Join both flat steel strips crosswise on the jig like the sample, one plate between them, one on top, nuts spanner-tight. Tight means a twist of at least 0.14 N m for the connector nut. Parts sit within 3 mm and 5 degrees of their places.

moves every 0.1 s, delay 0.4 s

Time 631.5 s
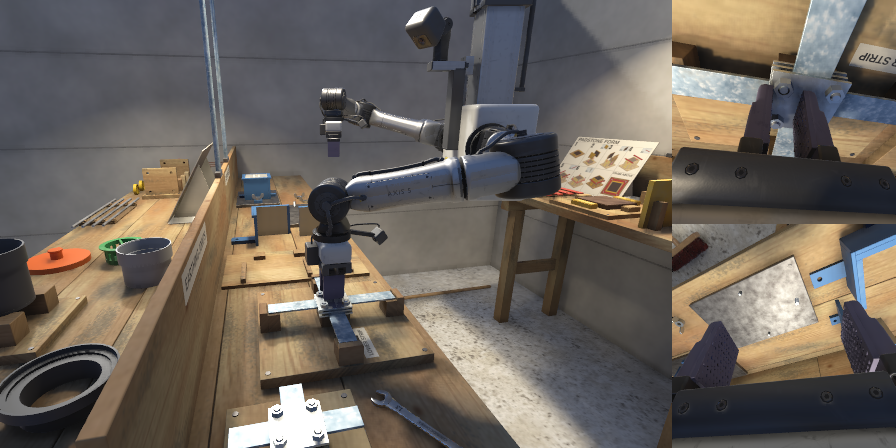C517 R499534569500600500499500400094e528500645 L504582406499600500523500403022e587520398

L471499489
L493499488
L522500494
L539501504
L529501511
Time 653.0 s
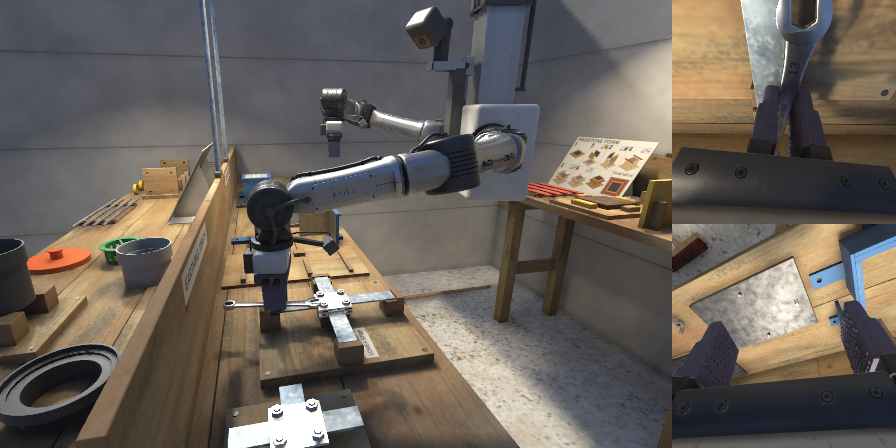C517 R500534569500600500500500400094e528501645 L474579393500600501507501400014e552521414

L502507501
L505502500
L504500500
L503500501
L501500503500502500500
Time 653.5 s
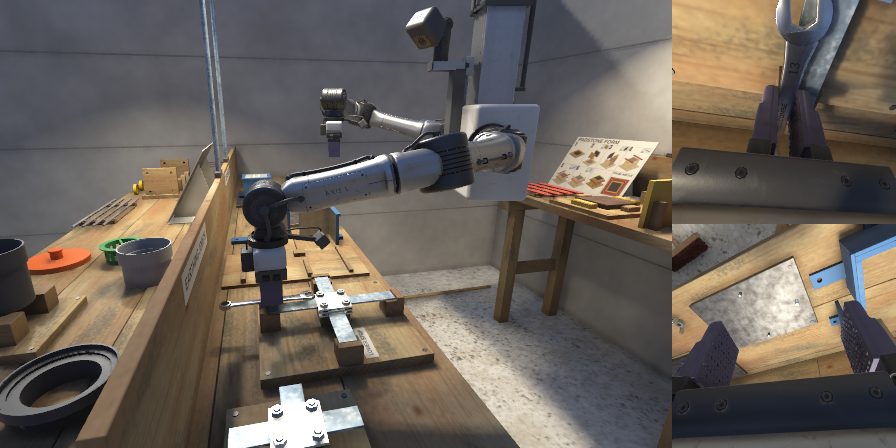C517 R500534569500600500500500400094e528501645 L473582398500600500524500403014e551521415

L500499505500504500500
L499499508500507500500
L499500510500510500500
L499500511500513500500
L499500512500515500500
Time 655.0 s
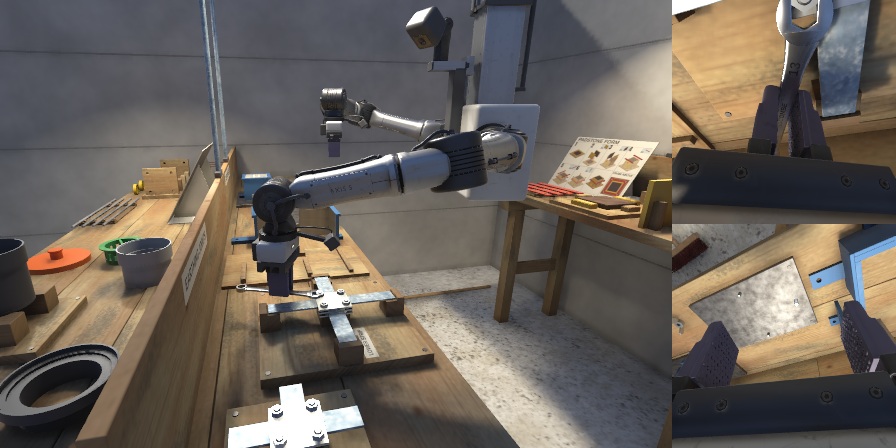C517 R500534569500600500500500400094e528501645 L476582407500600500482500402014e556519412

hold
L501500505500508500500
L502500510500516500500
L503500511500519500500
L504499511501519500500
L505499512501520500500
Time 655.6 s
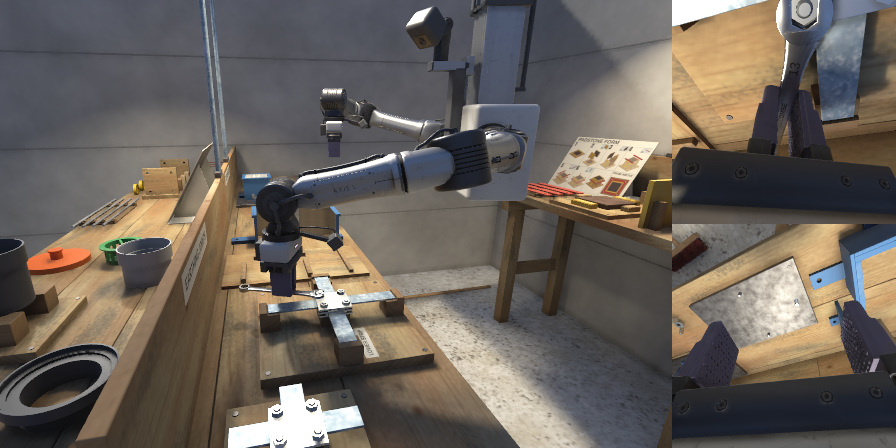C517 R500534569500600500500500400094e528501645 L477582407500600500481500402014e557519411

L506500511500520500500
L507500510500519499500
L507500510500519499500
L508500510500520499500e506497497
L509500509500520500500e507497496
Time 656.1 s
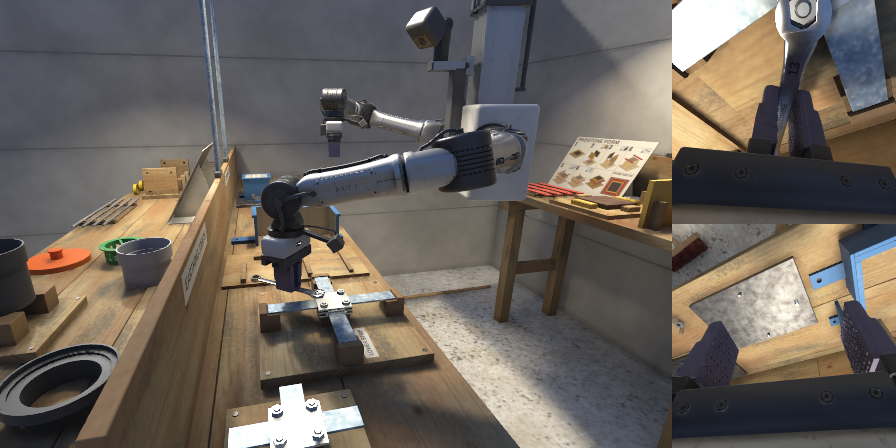C517 R500534569500600500500500400094e528501645 L479582413500600500447500415014e559519410

L510500509500520500500e506497496
L511500508501520499500
L511500507501520499500
L512500507500520499500
L510500505500516499500
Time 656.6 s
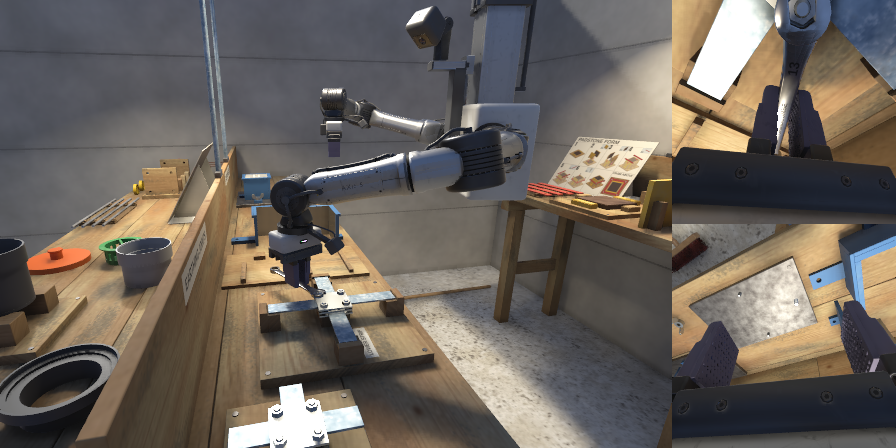C517 R499534569500600500500500400094e528501645 L483582418499600500421499439014e563518408

L507500503500510499500
L506500502500508499500
L506500502500508499500
L506500502500508499500
L506500502500509499500
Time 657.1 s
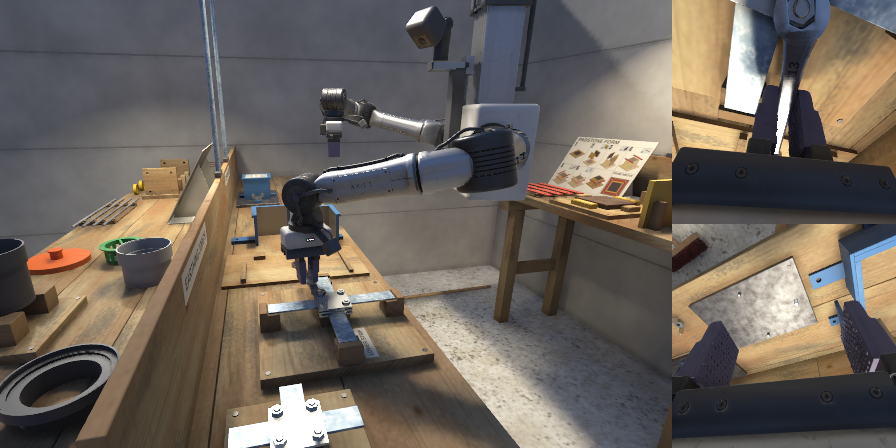C517 R499534569500600500500500400094e528501645 L487582421500600500406499466014e566519406

L506500502500509499500
L506500502500508499500
L506500501500508499500
L507500501500509499500
L507500501500509499500
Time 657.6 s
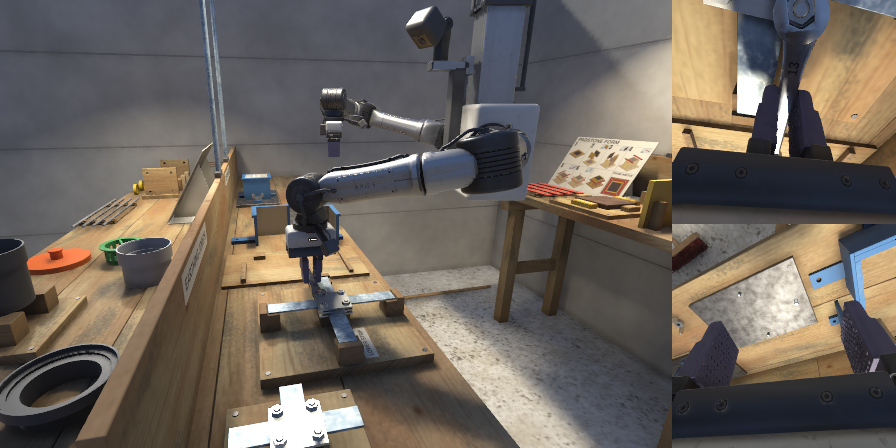C517 R499534569500600500500500400094e528501645 L489582422500600500403500478014e568519405

L506500501500508499500
L504500501500506500500
hold
hold
hold
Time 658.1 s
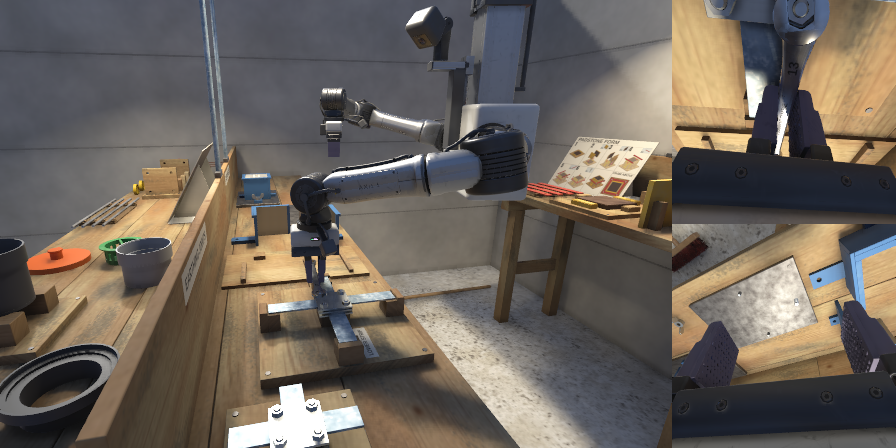C517 R499534569500600500500500400094e528501645 L492582422500600500400500491014e570519404

L500500499
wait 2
L500499499
hold
L500500499
hold
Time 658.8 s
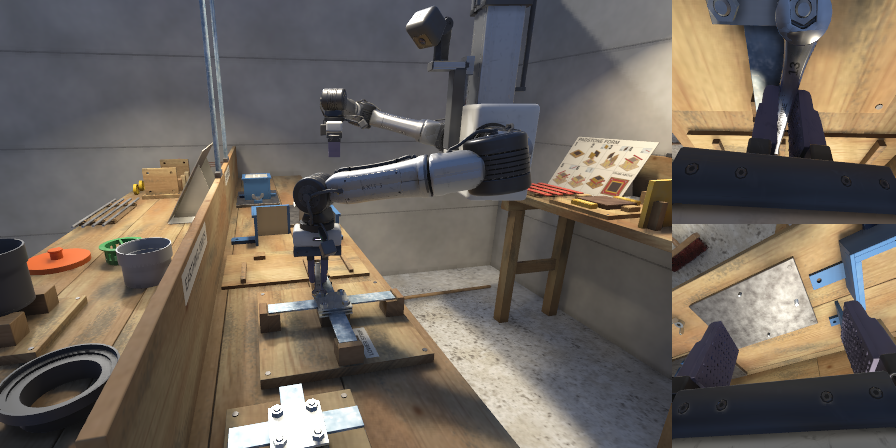C517 R500534569500600500500500400094e528501645 L492582422500600500400500494014e570519404

hold
L496499501500496500500
L493499503500492500500
L492498508500494500500
L493496511500497500500
L491490506500493500500
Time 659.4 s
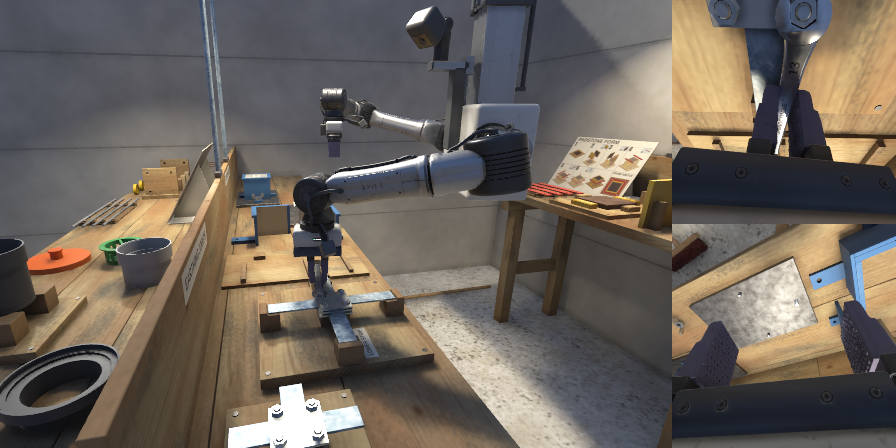C517 R500534569500600500500500400094e528501645 L492582422500600500400500491014e570519404

L487487499500485500500e490492506
L481492494500476500500
L477500493500471500500
L485509496500480500500
L495513498
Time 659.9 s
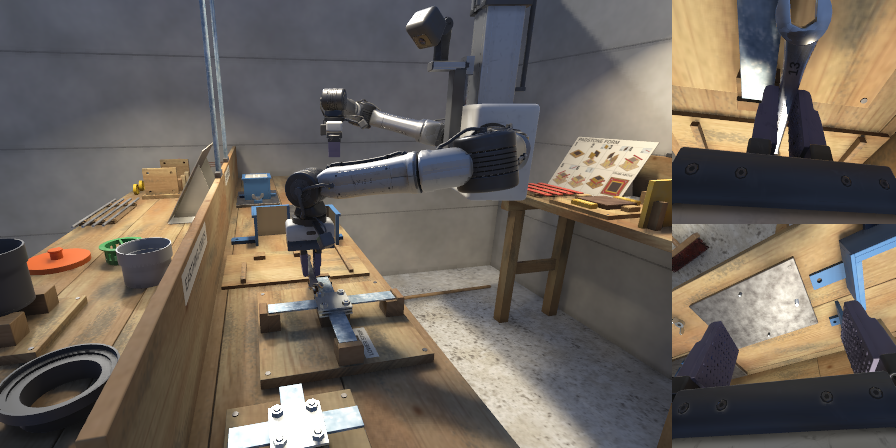C517 R500534569500600500500500400094e528501645 L487578425500600500403500474014e565517406

L501510497500499500500
L503503496
L502499496
L501499497
L503500500500502500500
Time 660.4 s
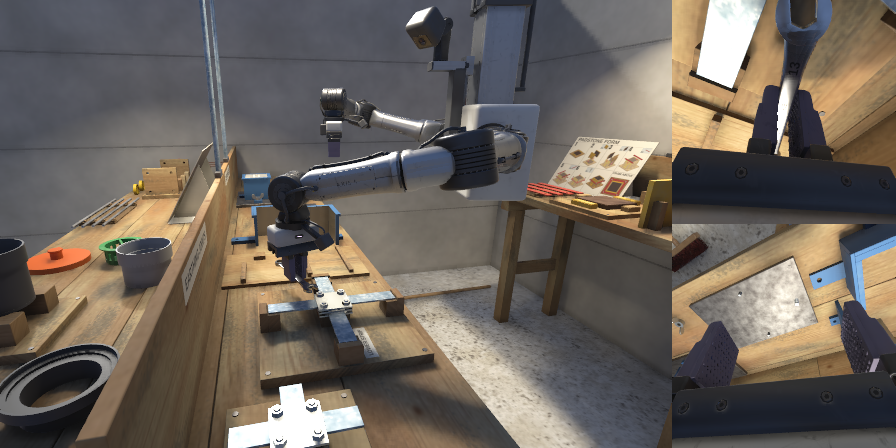C517 R500534569500600500500500400094e528501645 L481582423501600500415501448014e559519410

L506500502500504500500
L507499503500507500500
L508499504500510500500
L510500504500513500500
L511500504500515500500
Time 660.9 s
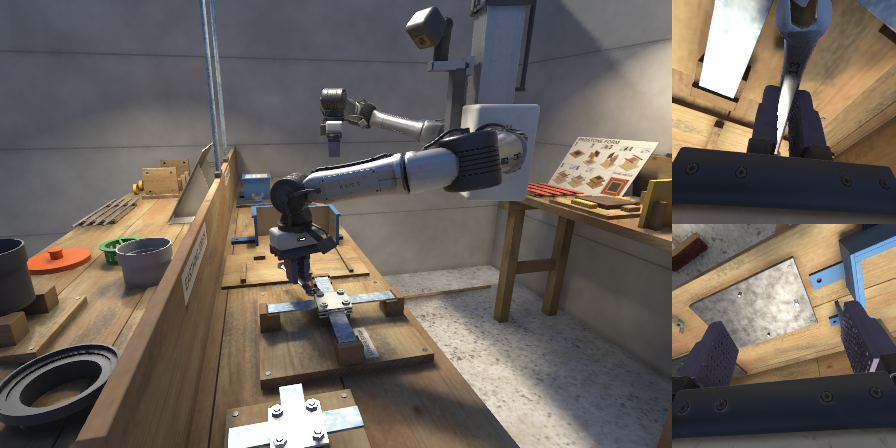C517 R500534569500600500500500400094e528501645 L482582422500600500413501450014e561519408

L512500504500516500500
L511500502500514500500e510498495
L508500500500510499500e507496497
L506500498500506499500
L504500495500503500500
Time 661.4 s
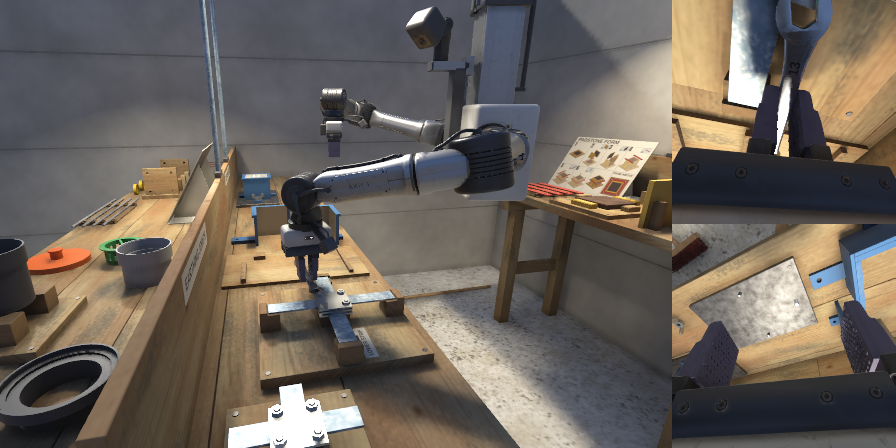C517 R500534569500600500500500400094e528501645 L488582424500600500403500474014e566519406

L504500493500502500500
L502500495
hold
hold
L504499500500508500500
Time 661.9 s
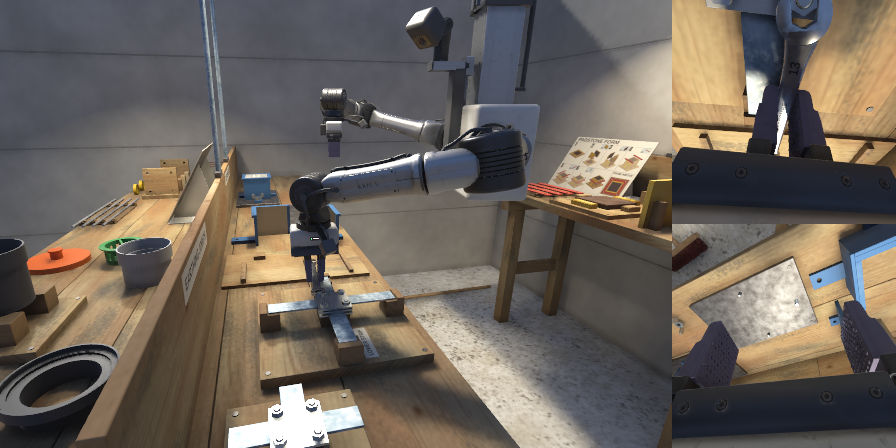C517 R500534569500600500500500400094e528501645 L491582422500600500401500486014e569519404

L509499501500516500500
L511499500500518500500
L512500499500519500500
L514500499500521499500
L499500500500494499500
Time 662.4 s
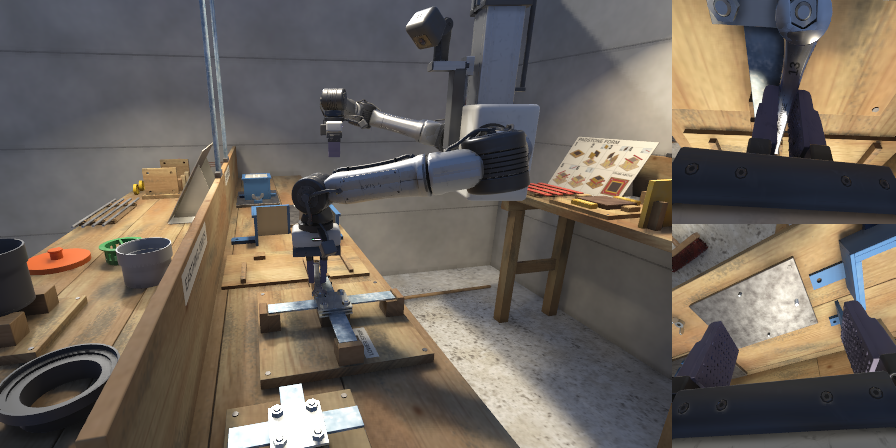C517 R500534569500600500500500400094e528501645 L493582422500600500400500497014e571519403

hold
L497500500
hold
hold
L498500503500498500500
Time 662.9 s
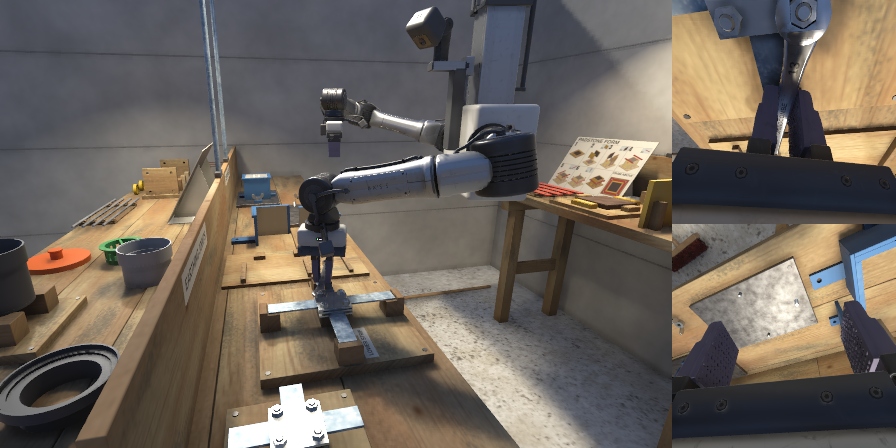C517 R500534569500600500500500400094e528501645 L494582422500600500400500504014e572520403

L495499507500496500500
L495496510
L498493511
L507487509500503501500
L518483507500506500500
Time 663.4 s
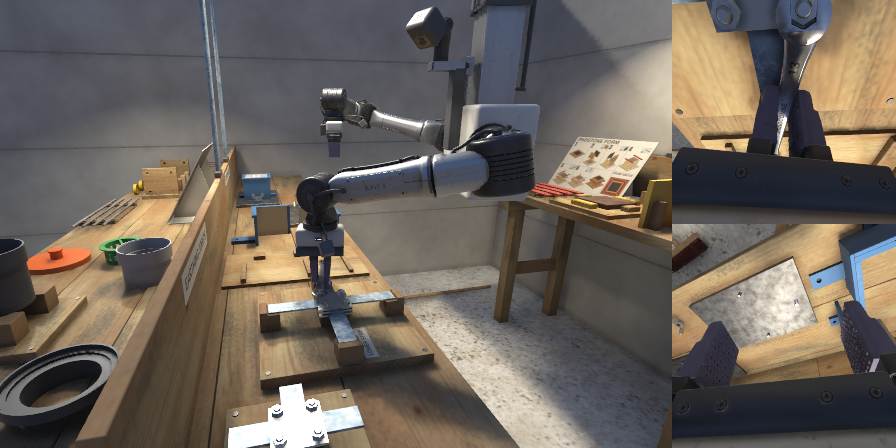C517 R500534569500600500500500400094e528501644 L493582423500600500400500501014e571520403

L529494507500509500500
L532507508501510500500
L521514506501506500500
L507513502
L499508498
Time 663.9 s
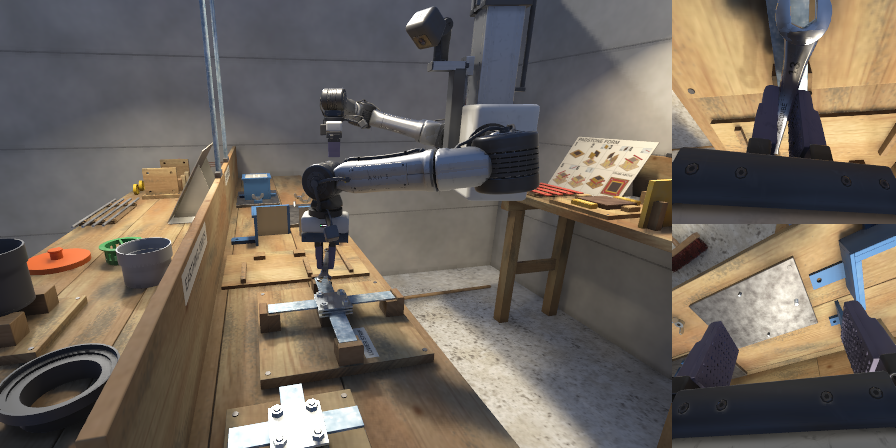C517 R499534569500600500500500400094e528501645 L500577428499600499400499508014e576519401

L498502495
L499500495
L501500496500501500500
L502500498500502500500
L504499498500504500500
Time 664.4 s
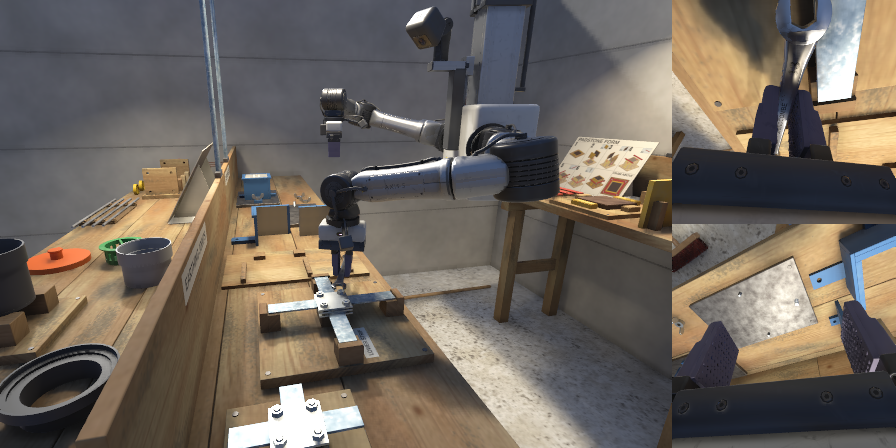C517 R499534569500600500500500400094e528501645 L505582429499600500401499514014e580521400

L508499498500507500500
L511500498500511500500
L511500497500513500500
L511500496500514499500
L511500495500515499500
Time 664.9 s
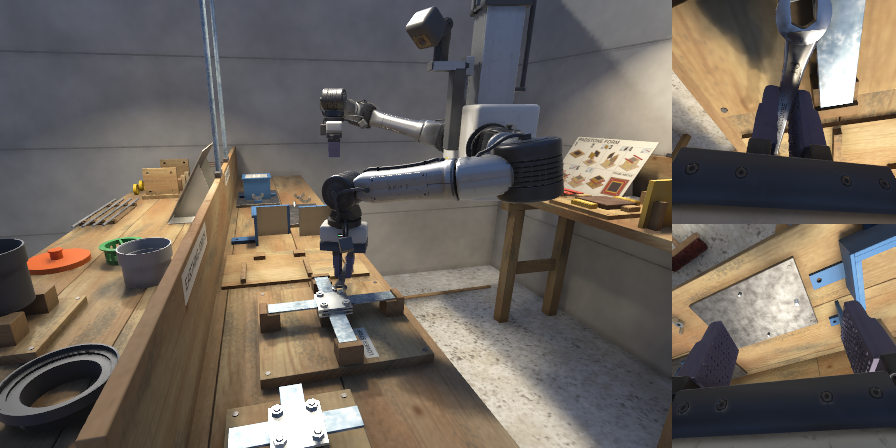C517 R499534569500600500500500400094e528501645 L507582428499600500402499520014e582521399

L510500495500514500500
L507500495500511500500
L504500495499506499500
L500500493499503499500
L498500491500501500500
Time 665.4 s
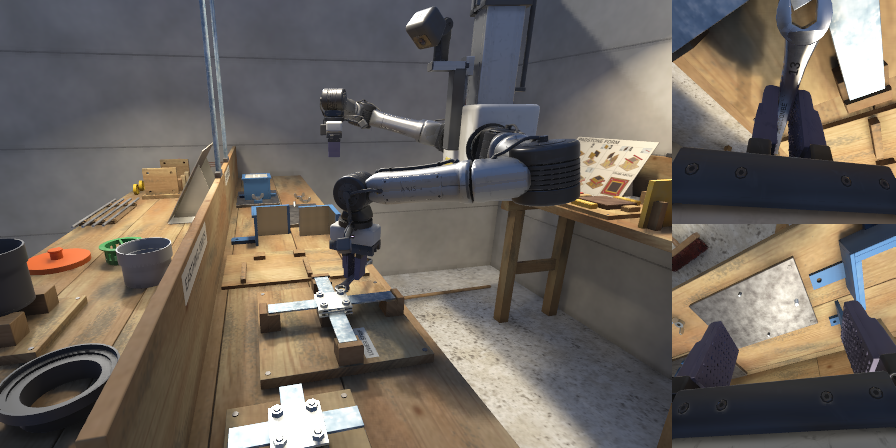C517 R499534569500600500500500400094e528501645 L513582426499600501412499547014e588522397

L498499494
hold
hold
hold
hold
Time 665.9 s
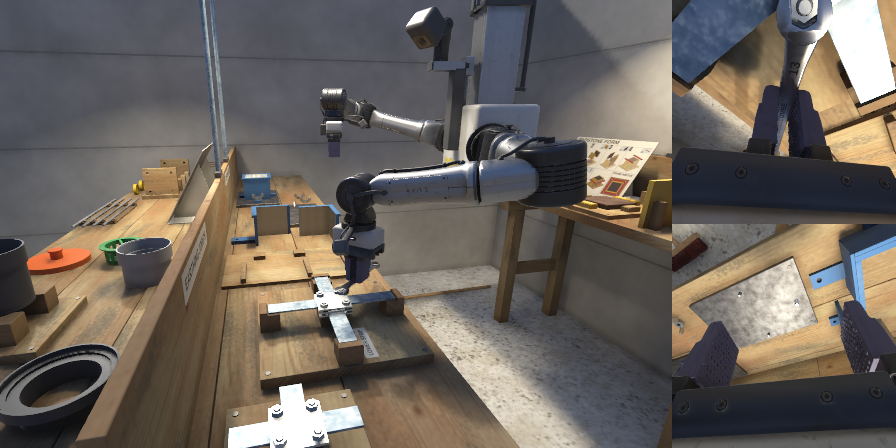C517 R500534569500600500500500400094e528501645 L513582422500600500415499553014e590522397

L500500501
hold
L499500501
hold
hold
L504499498500508500500
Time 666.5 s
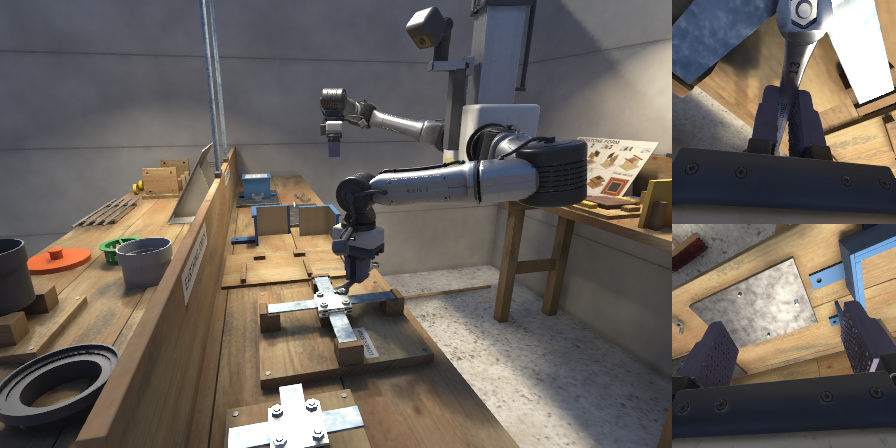C517 R500534569500600500500500400094e528501645 L513582423500600500415499553014e589522397

L507499495500515500500
L508499494500517500500
L507500493500517500500
L507500493500517500500
L506500492500517500500
L506500491500518500500
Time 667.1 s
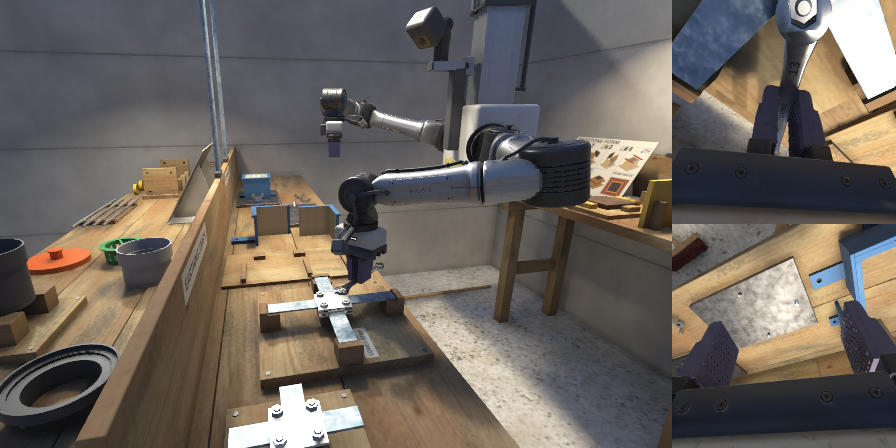C517 R500534569500600500500500400094e528501645 L515582421500600500423500564014e592522396

L506500491500518500500
L505500490499518500500
L504500490499518500500
L503499489500518500500
L503499489500518500500
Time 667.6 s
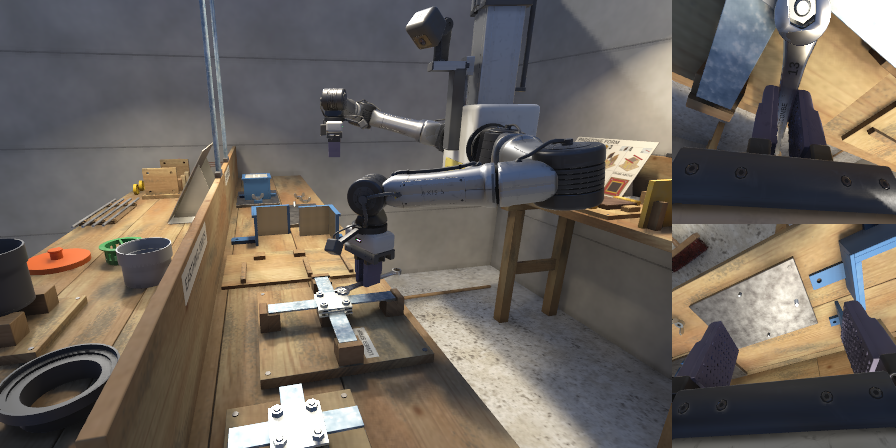C517 R500534569500600500500500400094e528501645 L519582417500600501448499585014e597523396

L502500489499518500500
L501499489499518500500
L501499488499519500500
L500500488500518501500
L499500492500512501500
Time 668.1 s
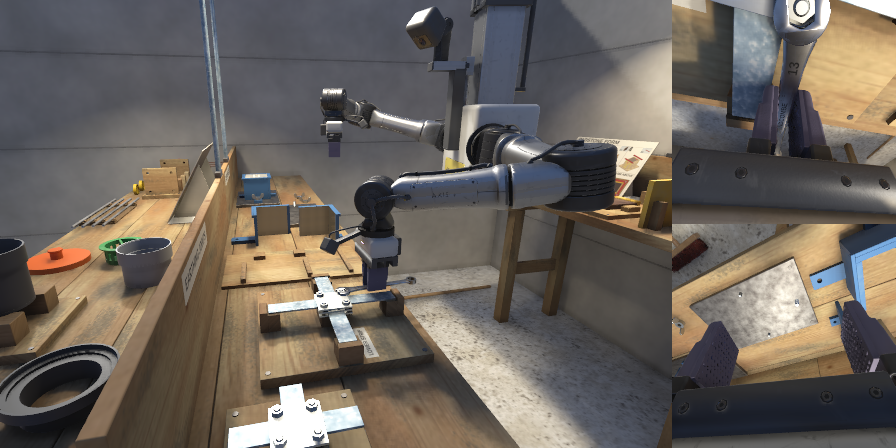C517 R500534569500600500500500400094e528501645 L521582412500600501477499597014e600523395

hold
hold
L501499501499498500500
L503499504499494500500
L508498506500495500500
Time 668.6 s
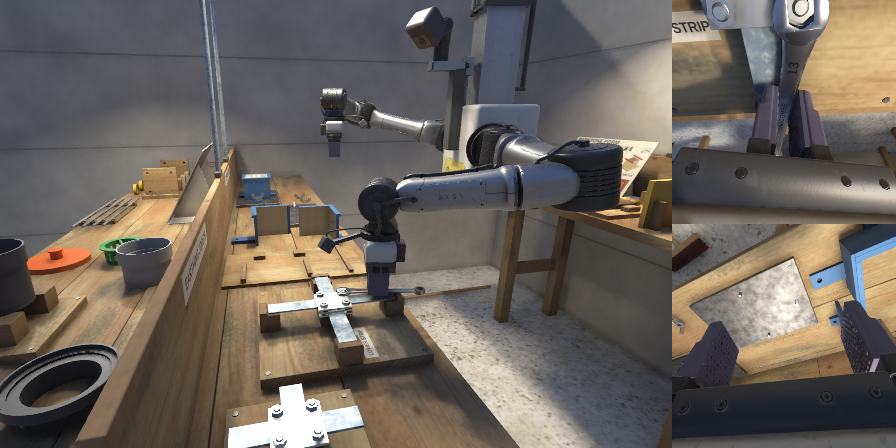C517 R500534569500600500500500400094e528501645 L522582408500600501502499600014e602523395

L512496505500497500500
L509487501500492500500
L503480495500484500500
L500484487500471500500
L501494481500459500500
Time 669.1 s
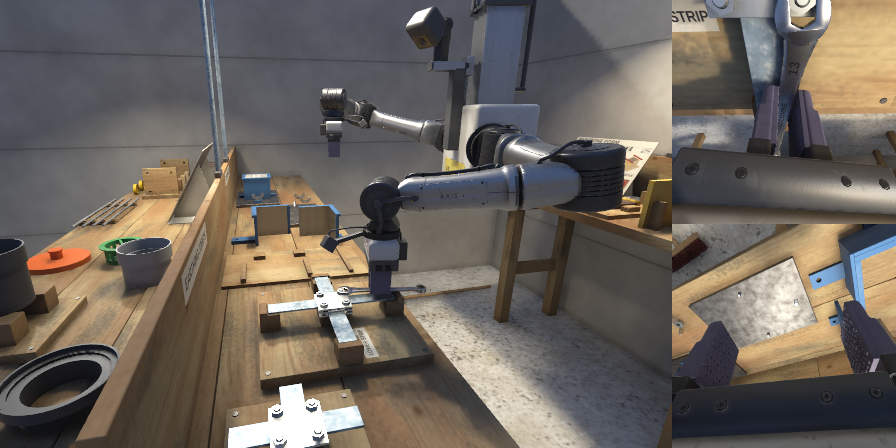C517 R500534569500600500500500400094e528501644 L524581410500600500496500600014e605523395

L502500479500454500500
L501502480500453500500
L501502480500453500500
L501501480500453500500
L501501480500453500500
